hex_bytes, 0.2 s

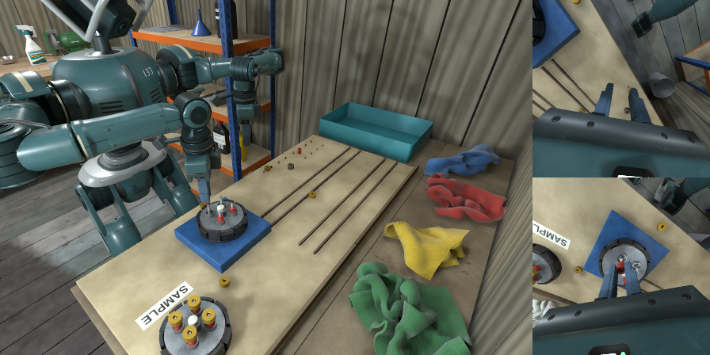R -148 417 549, 0 100 0, -8 0 100, 14. L -65 402 809, -1 100 -1, -8 1 100, 28. Base. Camera 567, -1 56 83, 100 1 0

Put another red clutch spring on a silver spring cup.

7E980A84D800800800FFC800800800800800800BE7800800800
